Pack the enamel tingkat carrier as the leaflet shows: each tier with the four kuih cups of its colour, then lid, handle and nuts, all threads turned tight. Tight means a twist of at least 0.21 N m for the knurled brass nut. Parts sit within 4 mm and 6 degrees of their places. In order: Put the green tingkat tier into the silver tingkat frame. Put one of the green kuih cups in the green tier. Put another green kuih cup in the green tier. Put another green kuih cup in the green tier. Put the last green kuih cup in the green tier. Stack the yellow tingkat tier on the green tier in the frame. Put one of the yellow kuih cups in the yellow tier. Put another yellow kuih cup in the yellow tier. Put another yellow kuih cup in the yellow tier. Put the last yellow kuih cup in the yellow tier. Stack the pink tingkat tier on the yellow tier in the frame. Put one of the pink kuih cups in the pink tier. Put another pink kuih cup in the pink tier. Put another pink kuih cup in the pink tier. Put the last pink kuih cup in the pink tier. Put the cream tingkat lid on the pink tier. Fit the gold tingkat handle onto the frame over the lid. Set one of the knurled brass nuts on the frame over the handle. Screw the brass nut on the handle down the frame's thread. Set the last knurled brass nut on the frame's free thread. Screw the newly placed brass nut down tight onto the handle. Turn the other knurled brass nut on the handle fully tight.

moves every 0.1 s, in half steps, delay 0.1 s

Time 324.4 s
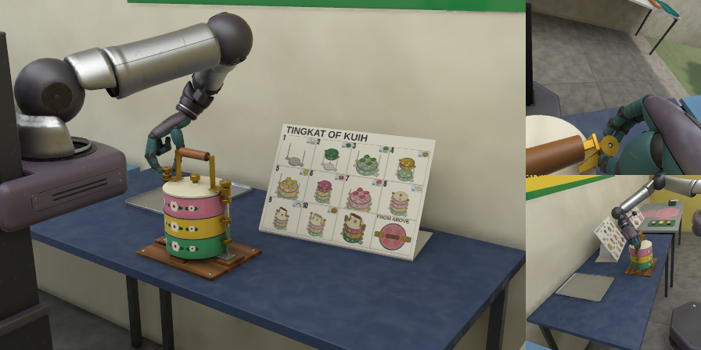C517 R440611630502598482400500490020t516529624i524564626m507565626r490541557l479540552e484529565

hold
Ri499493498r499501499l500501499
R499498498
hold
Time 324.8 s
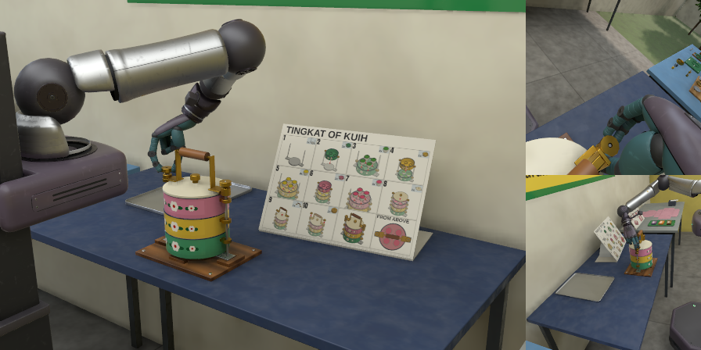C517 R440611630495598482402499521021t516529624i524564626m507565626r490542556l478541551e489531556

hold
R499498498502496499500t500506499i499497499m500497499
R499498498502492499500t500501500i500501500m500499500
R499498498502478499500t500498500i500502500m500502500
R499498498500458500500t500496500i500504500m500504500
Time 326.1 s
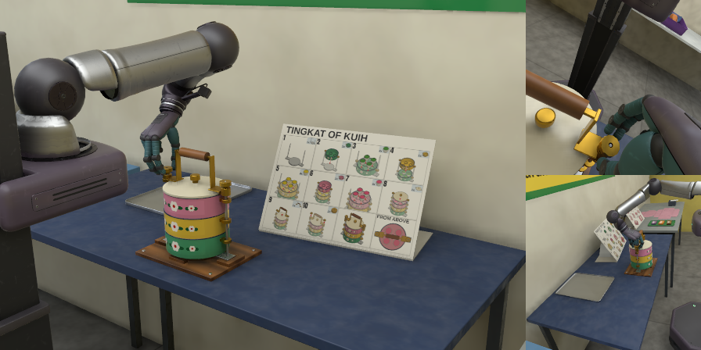C517 R440611630514599491444500417030t516524625i524569626m507569626r490540561l478539556e474533581

R499496491499368498500r500500502e431416537
R500496493499392498500r500500502l500500502e451436520
R501498495499430498500r500500502
Rl500500501
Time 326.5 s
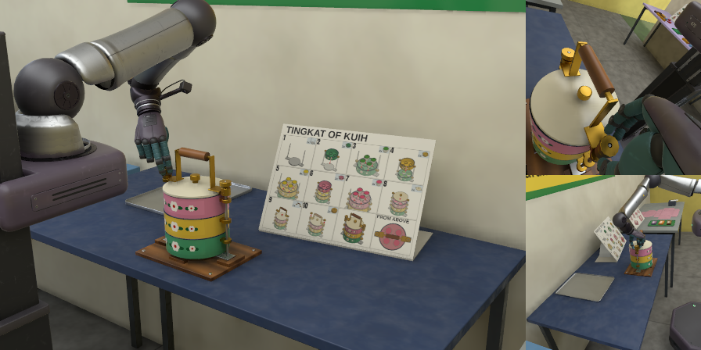C517 R440611630517599503517500401030t515524625i524569626m507569626r490540565l479539559e463520588

hold
hold
hold
R500498496500502500500t500506500i500494500m500494500
R501500495500506500500
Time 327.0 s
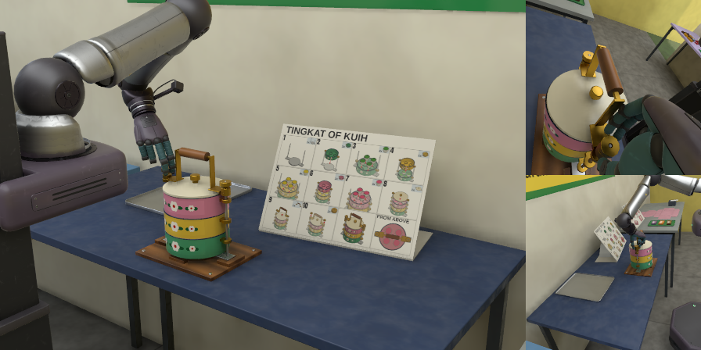C517 R440611630517598506532500405030t515524625i524569626m507569626r490540566l478539560e461518589

R502500496500508500500t500506500i499494500m500493500
R501500497500514500500t500503499i499498499m500498499
R502500499500526500500t501508498i499497499m499497498r500500499l500500499
R500500500500544500500t502512496i499495498m499495497r500500497l501500497
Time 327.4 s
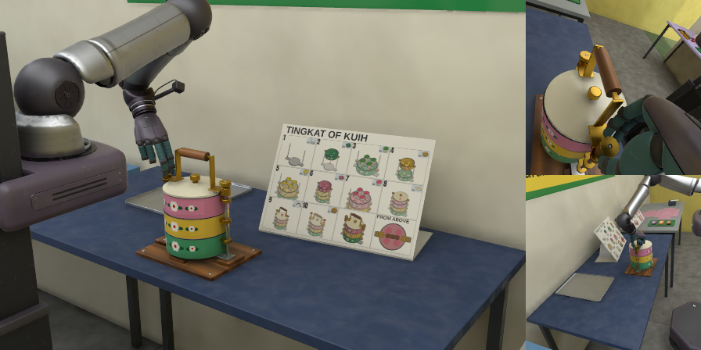C517 R440611629517598505528500404022t514527625i524564626m507564627r490540566l478539560e462518589

R500498500500578500500t502513496i499494498m500493497
R500498500500610500500r500500497l501501497
R503498501500632500500t502512497r500500497
R504498502501642502500r500500497l501500498
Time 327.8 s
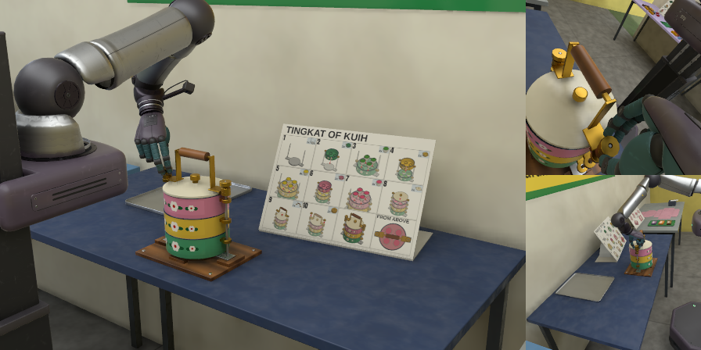C517 R440611630518598498492500400021t514528624i524564625m507564625r490540563l479539557e464521588

R504498502501644502500m499494498r500500497l500500498
R505498501501646502500e578520417
R505498501500646500500r500501497l500500498e593538392
R506498499501644502500e598548372
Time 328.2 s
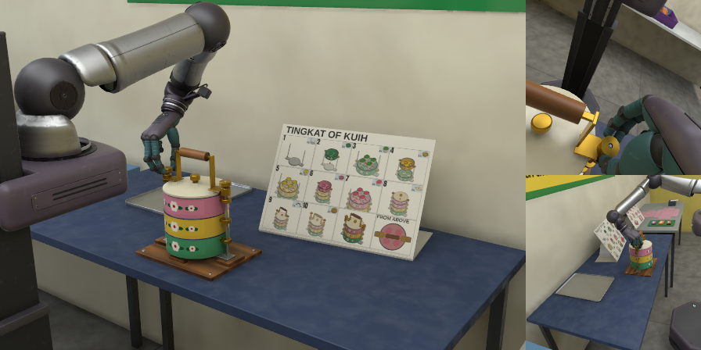C517 R440611630511598486423500436020t514529624i524564625m506564625r490540559l479540554e473524580

R506498499501630502500l500501498e583540375
R506496499501608502500
R503496498501570502500r499501499
hold
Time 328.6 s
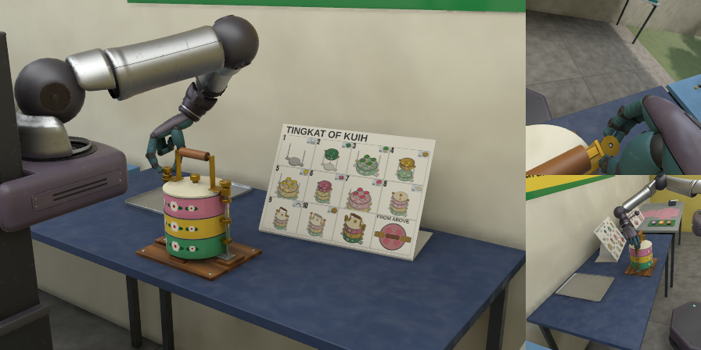C517 R440611630499598482400500505020t515529624i524564625m506564626r490541557l478541552e486530561

Rr500501499l500501499
hold
hold
R499498498502498499500t501508498i499495499m500495498r500501500
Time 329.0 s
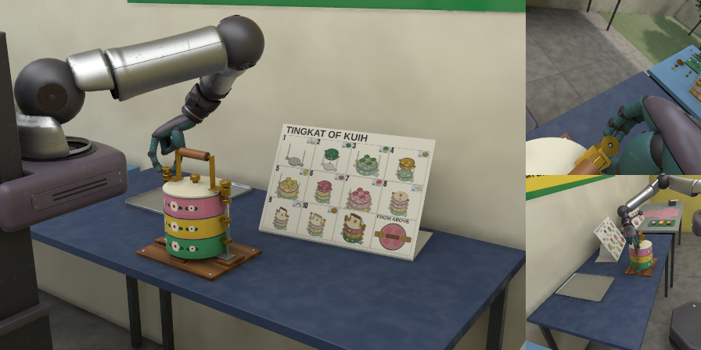C517 R440611630496598482402499520020t515529624i524564625m506565626r490542556l478542551e488529556

R499498498502492499500t500503500i500498500m500498500
R499498498502478499500t500499500i500501500m500501500r500499500
R499498498500458500500t500497500i500503500m500503500r500499500
R496498498500422500500t500497500i500503500m500503500
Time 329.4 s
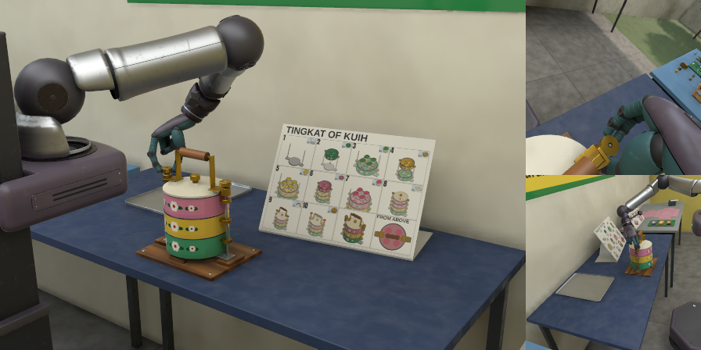C517 R440611630497599483401499514023t515528624i524566626m506566626r490542556l478542551e488529557

R496500498500388500500m500502500
R493500497500364500500t500499500
R493500497499354498500m500501500r500499502l500499502
R494498494499352498500r500499504l500499503
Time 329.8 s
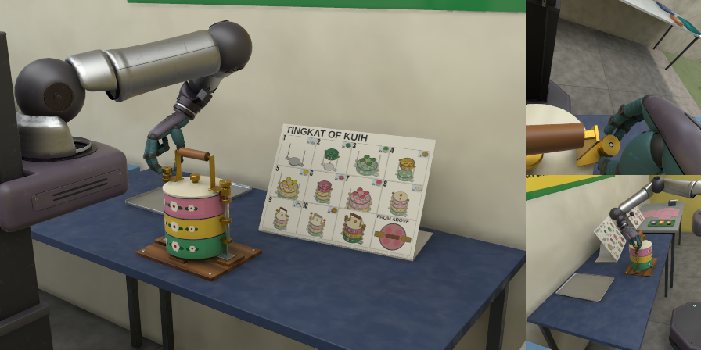C517 R440611630507599485411500455028t515525624i524568626m506568626r490542556l478542551e482532570

R494498494499350498500l501497504e426476582
R496496493499350498500m500500499r500499506l501499505e422444568
R498496492499352498500e426428552
R499496491499368498500r500500504l500500503e443434533
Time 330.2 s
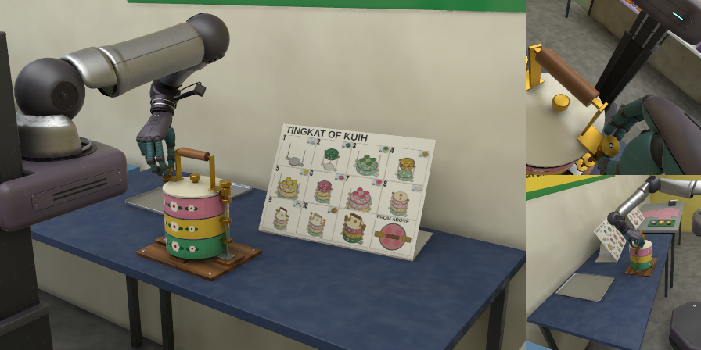C517 R440611630516599496473501404028t515525624i524569626m506569625r491540563l479539556e470529584

R500496493499392498500
R501498495499430498500r500500502l500500502
hold
hold
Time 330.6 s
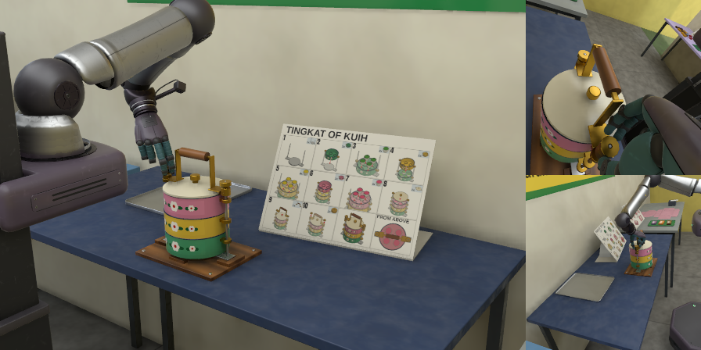C517 R440611629516599505530500405028t515525624i524569626m506569625r491540566l478539559e463520588

hold
hold
R501498497500502500500t500505500i500493500m500495500
R501498497500506500500
R501498497500510500500t500505500i500493499m500495500
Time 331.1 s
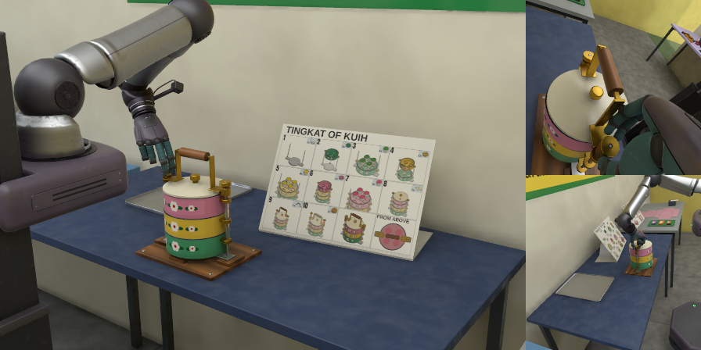C517 R440611629517598505532500405026t515526624i524567626m506568625r491540566l478539560e463520588

R501500497500514500500t501500500i499498499m500498500
R501500497500526500500t501505499i499495499r500500499
R501500497500542500500t502510497i499494498m500497498r500500498l501500498
R500500500500578500500t502514496i499492498m500495498r500500497
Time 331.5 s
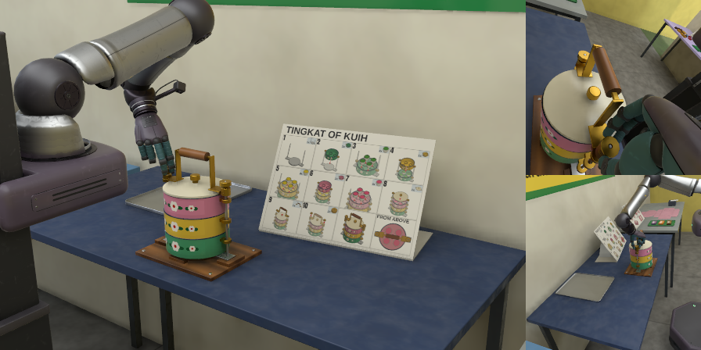C517 R440611629517598504525500403022t514527625i524564626m506565626r491540566l478539560e463520588

R501498502500610500500r500500497l501500497
R501498502500632500500r500500497
R503498501500642500500t502512497r500500497l500500498
R504498502500646500500r500500497l500500498e565520437
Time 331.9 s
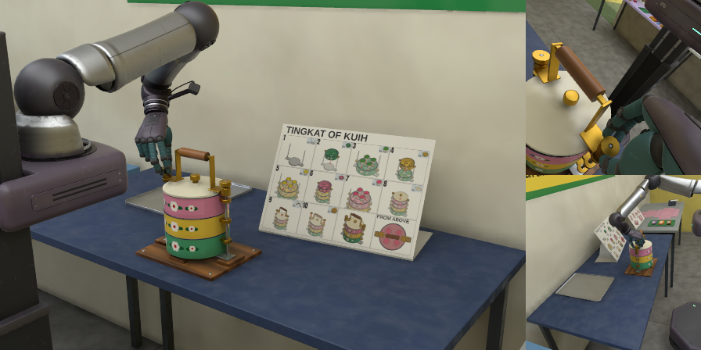C517 R440611630517598495474500404020t514528624i525563626m506564625r491540562l479539556e466524587

R505498501501646502500
R505498501501646502500t503512497r499500497l500501498e586526396
R505498501503644501500e590532375
R506498499501630502500m500495498r500501498l500501498e578526378
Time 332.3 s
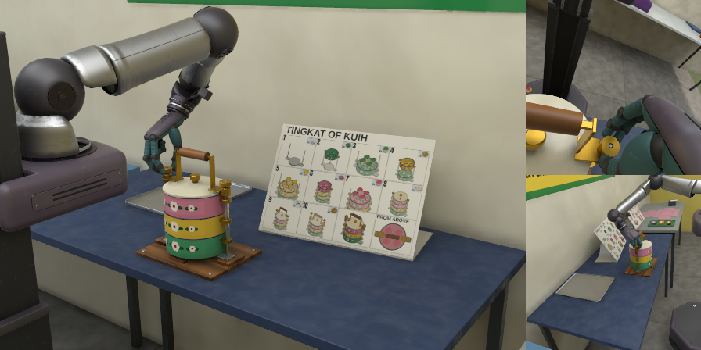C517 R440611630509598484412500453020t514529624i525563626m506565625r490540559l479540554e477526576

R506498499501608502500e562528387
R503496498501570502500
Rr499501499l500501499
hold
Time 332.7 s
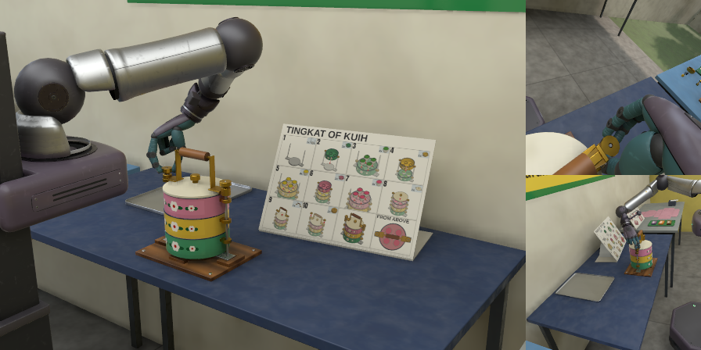C517 R440611630497598482401500515020t514529624i525563626m506565625r491540557l479541552e488531558

hold
R500498500502500499500r500502499l500500499
hold
R502498499502498499500t501506499i499496499m500497499r500501500
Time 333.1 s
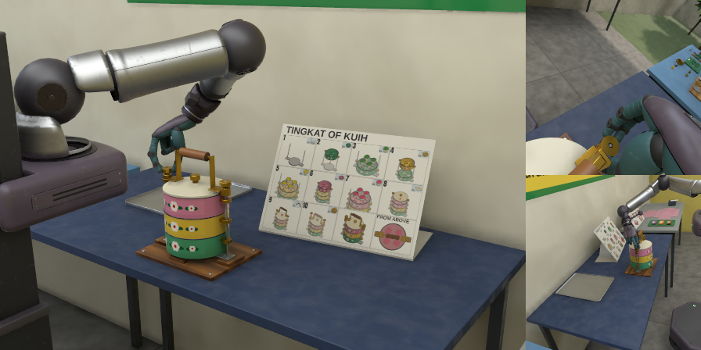C517 R440611630496598482402499521020t514529624i525563626m506565625r490542556l478542551e489531556

R501498497502496499500t499500500i500499500m500500501r500499501l500500501
R499498498502484499500t500498500i500502500m500502500
R499498498500470500500t500496500i500504500m500504500r500499500
R497500499500440500500
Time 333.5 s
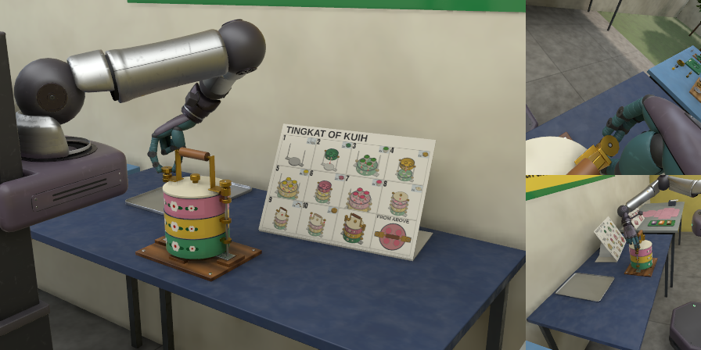C517 R441611630496598483402499518023t514528624i525565626m506566626r490542557l478542552e489531556

R496500498499404498500t500498500
R493498497499374498500i499503500r500500503l500500501
R492498495499358498500i499502499r500499504l501498505
R492498495500352500500i499500499l501499503e430508604
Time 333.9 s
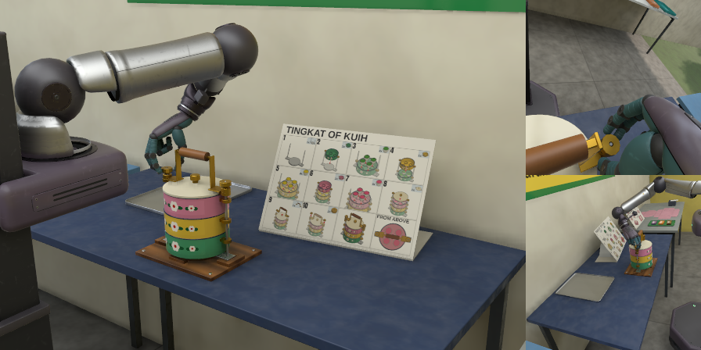C517 R441611630505599484403500474029t514525624i525569626m506569626r490541557l478542552e484534568

R494498494500350500500r500499505l501497504e429490590
R494498494499350498500l501499504e423454577
R496496493499350498500r500500504l501499503e422428564
R498496492499360498500r500500502e428416546
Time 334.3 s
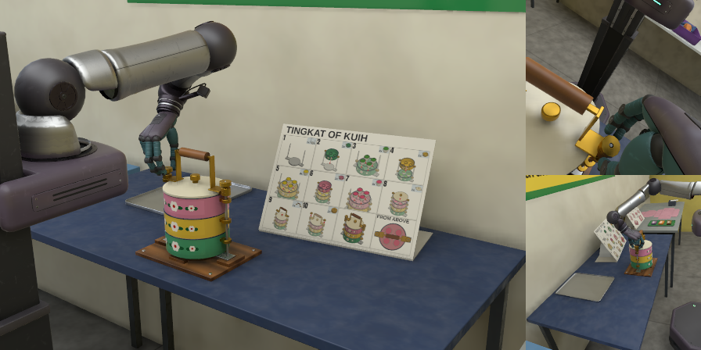C517 R440611630515599493454501411030t514525624i524569625m506569626r490540563l479539558e473532583

R500496493499378498500r500500502l500500501e441422526
R502496492499410498500t501500500
R501498495499448498500
hold
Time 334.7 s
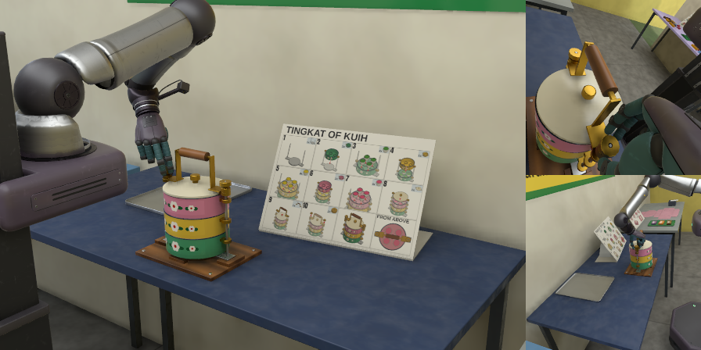C517 R440611630517598505523501403030t515525624i524569625m506569626r490540566l479539559e463520588

hold
hold
hold
R501498497500502500500t500505500i500495500m500494500
R501498497500506500500
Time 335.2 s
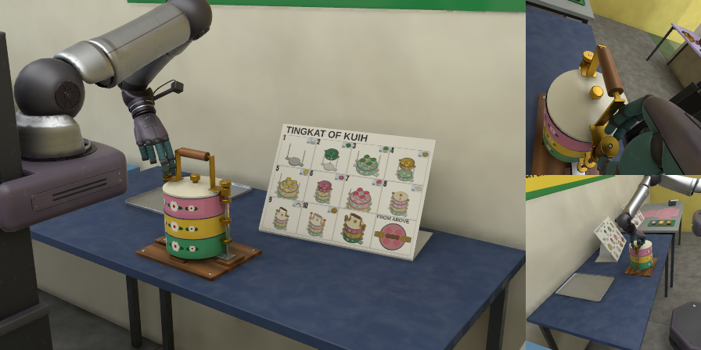C517 R440611630517598506532500405030t515525624i524569625m506569626r490540566l479539560e462518588

R501500497500508500500t500505500i500495500m500494500
R501500497501512502500t500499500m500499499
R501500497501526502500t500505498m500497498r500500499
R502500499500544500500t501510498i499497499m500495498r500500497l500501498
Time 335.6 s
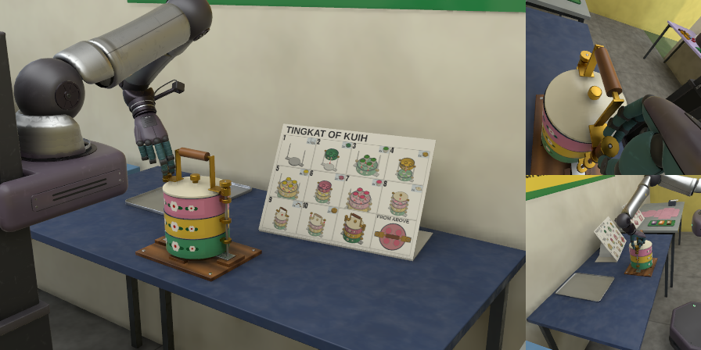C517 R440611629517598505529500404023t515527625i524564626m506565626r490540566l479539560e462519588

R500500500500578500500t501511497i499496498l501500497
R501498502500610500500r500500497l501501497
R503498501500632500500t502510498m499494498r500500497l501501497
R504498502501642502500t502511498i499495499r500500497
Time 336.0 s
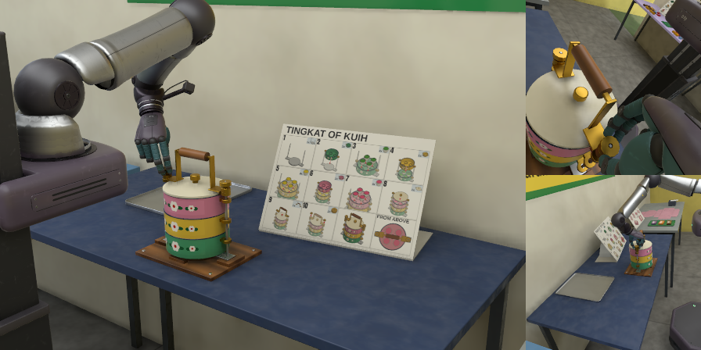C517 R440611630518598499493500400021t515528624i524564625m507565626r490540563l479539557e464521588

R504498502501646502500t502511497r500500497l500500498
R505498501501646502500r500500497l500500498e577518418
R505498501500646500500l500500498e592536393
R506498499501644502500e596546374
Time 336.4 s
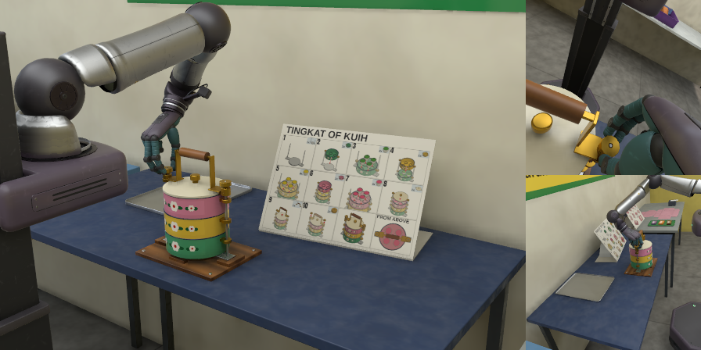C517 R440611630512598487423501436021t515529624i524565625m506565626r490540559l479540554e473524580

R506498499501630502500r500501498l500501498e583540375
R506496499501608502500
R503496498501570502500
R502498499t501510498r499502499l500501499
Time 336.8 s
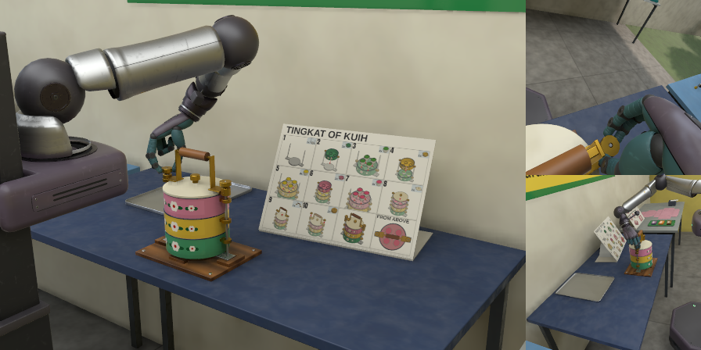C517 R440611630499598482400500505021t515529624i524565625m506565626r490541557l478541551e486530561

hold
hold
hold
R499498498502498499500t500508498i499495499m500495498
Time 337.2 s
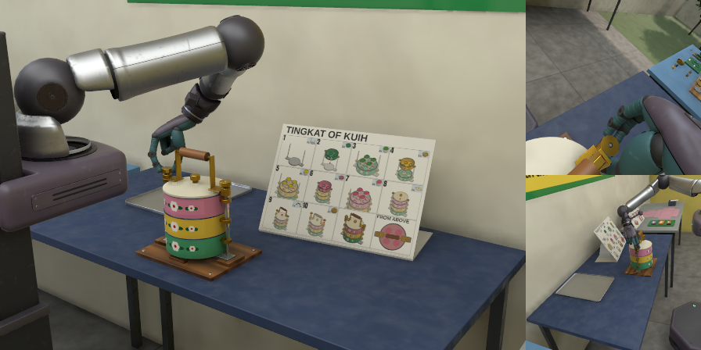C517 R440611630496598483402500520021t515529624i524565625m506565626r490542556l478542551e488529556

R499498498502492499500t500502499i500498499m500498499
R499498498502478499500t500499500i500501500m500501500
R499498498500456500500t500497500i500503500m500503500
R496498498500422500500t500497500i500503500m500503500
